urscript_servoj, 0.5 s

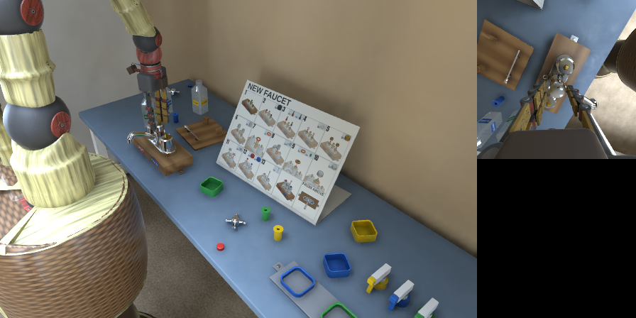R joints -30 5 38 105 1 32 95, 424 234 141, -1 0 -100, -91 -42 1, 44. Torso joints 280. Base. Camera -101 -818 809, 52 62 -59, 77 -64 0
servoj([-0.5295, 0.0790, 0.6717, 1.8329, 0.0143, 0.5604, 1.6560])
rq_move(170)
set_torso([0.280])
set_base([0.000, 0.000, 0.0000])

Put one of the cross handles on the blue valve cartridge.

servoj([-0.3564, -0.0302, 0.6718, 1.9370, 0.0126, 0.5682, 1.2755])
rq_move(137)
set_base([0.000, 0.000, -0.0002])
